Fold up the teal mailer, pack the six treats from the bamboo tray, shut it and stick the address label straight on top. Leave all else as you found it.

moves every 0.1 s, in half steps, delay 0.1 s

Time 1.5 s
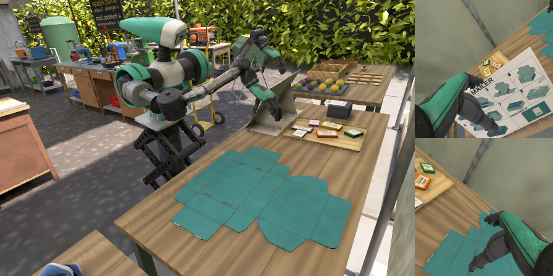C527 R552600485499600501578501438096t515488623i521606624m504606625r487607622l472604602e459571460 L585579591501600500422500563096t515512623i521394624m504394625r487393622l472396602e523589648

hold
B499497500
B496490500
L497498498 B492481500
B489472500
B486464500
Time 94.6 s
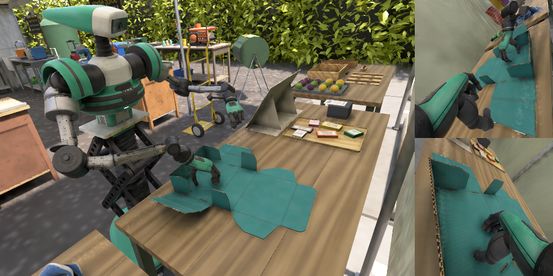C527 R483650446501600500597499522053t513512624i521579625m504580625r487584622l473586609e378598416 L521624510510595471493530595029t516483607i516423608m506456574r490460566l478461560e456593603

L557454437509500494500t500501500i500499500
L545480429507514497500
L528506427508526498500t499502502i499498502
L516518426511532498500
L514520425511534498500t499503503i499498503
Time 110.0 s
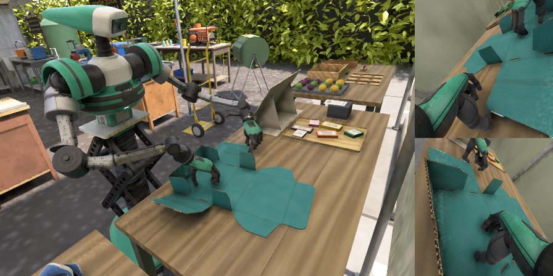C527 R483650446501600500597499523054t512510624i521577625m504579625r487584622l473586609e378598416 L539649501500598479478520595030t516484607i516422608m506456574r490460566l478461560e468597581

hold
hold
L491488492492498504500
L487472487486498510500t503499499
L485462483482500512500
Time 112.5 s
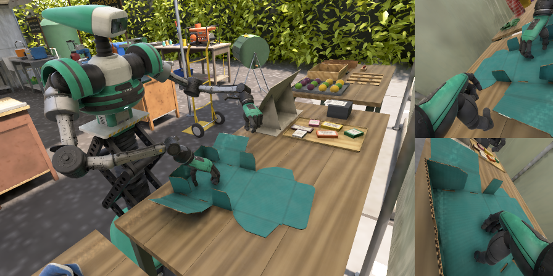C527 R482650446501600500597499522054t512510624i521578625m504579625r487584622l473586609e378598416 L538623497500598480480520596029t516483607i516422608m506456574r490460566l478461560e475588583

L498496443513532492500t500502502i499498502
L497508440509536497500
L497508440507536497500t499502503i499498503
L494508441507536497500
L494510441508536496500t500502502i500499502
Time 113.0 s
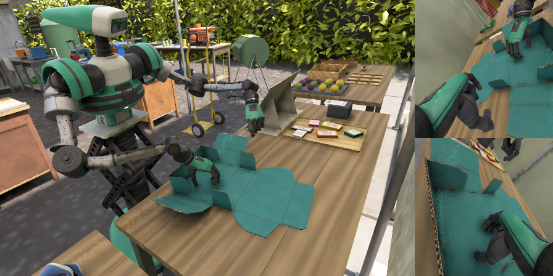C527 R482650446501600500597499523054t512510624i521578625m504579625r487584622l473586609e378598416 L537622482502599490511510599034t515486610i515419611m506456574r490460566l478461560e481584563

L497510440508534496500
L497510440508534496500t500502503i500498503
L496510442508536496500
L496508445508534496500
L499506466504520498500
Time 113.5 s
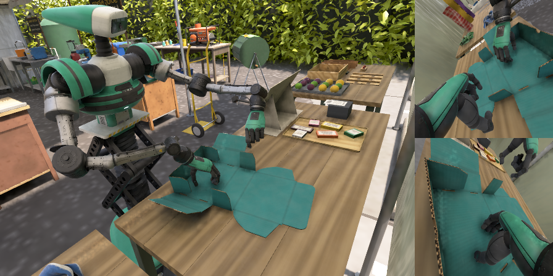C527 R482650446501600500597499523054t512510624i521578625m504579625r487584622l473586609e378598416 L534624466504600497544502590038t515489613i515417615m506456574r490460566l478461560e483573538

L501504488501506498500
L504504501
hold
hold
hold
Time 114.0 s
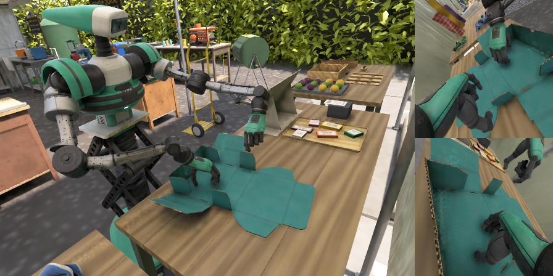C527 R482650446501600500597499522054t512510624i521578625m504579625r487584622l473586609e378598416 L534625464505600497549500587038t515489614i515417615m506456574r490460566l478461560e483571535

Lt501502502i500497503
Lt502509507i499490508
Lt501516510i500483509
Lt497518506i501484505
Lt500512502i501493501
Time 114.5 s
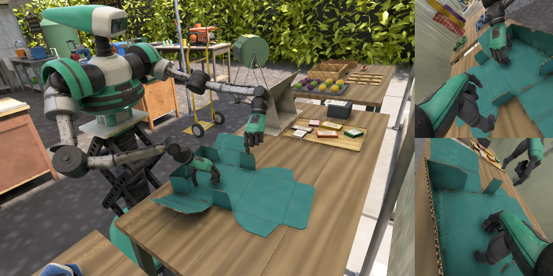C527 R482650446501600500597499523054t512510624i521578625m504579625r487584622l473586609e378598416 L534625464505600497549500587053t517499621i514404623m506456574r490460566l478461560e483571535

Lt501507500i501496500
Lt500503500
Li500498500
hold
Lt500498501i500503501
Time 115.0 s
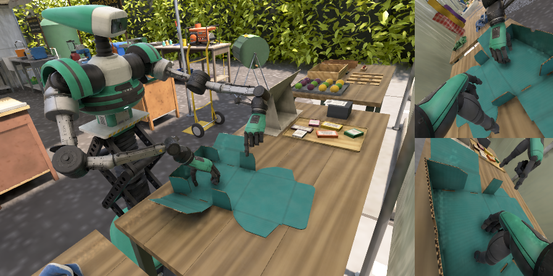C527 R482650446501600500597499523054t512510624i521578625m504579625r487584622l473586609e378598416 L534625464505600497549500587072t515512623i515394624m506456574r490460566l478461560e483572535

L503504499
L503506499t500501500
L504508498t500497501i500501500
L504508498500500500500t500493502i500505501m500500499l501500499
L502506497t500498501i500501500m501500500l501500500
